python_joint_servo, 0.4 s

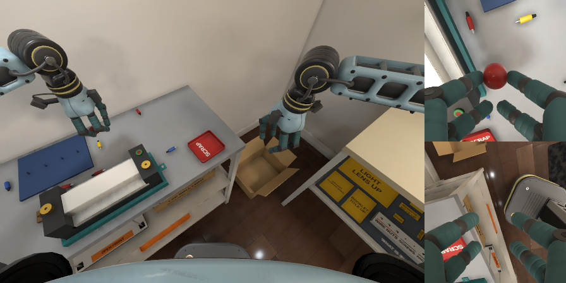R joints 104 55 -104 117 -79 80 40, 413 -173 952, -4 10 -99, -94 -34 0, 34, tips 19 -25 131, 19 25 131, -19 25 131, -19 -25 130. L joints 102 70 -99 107 -86 91 51, 452 330 966, 1 1 -100, 97 25 1, 22, tips 19 19 131, 19 -19 131, -19 -10 128, -19 10 128. Torso joints 674. Base. Head 0 55. Camera 125 1 1363, 57 0 -82, 0 -100 0
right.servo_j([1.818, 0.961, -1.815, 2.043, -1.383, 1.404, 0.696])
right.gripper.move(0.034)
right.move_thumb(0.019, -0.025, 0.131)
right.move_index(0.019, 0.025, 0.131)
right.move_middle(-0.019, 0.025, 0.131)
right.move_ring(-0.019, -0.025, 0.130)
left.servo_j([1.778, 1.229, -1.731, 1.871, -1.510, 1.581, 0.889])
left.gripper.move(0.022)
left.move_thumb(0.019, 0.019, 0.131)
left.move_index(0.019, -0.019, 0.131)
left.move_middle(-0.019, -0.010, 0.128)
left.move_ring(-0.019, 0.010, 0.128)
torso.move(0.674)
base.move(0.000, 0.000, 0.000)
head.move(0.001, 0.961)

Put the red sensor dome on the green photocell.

right.servo_j([1.819, 0.961, -1.814, 2.043, -1.382, 1.404, 0.697])
right.move_middle(-0.019, 0.024, 0.131)
right.move_ring(-0.019, -0.025, 0.131)
left.servo_j([1.794, 1.048, -1.676, 2.053, -1.432, 1.598, 1.346])
left.gripper.move(0.007)
left.move_thumb(0.019, 0.013, 0.129)
left.move_index(0.019, -0.009, 0.128)
left.move_middle(-0.019, -0.011, 0.128)
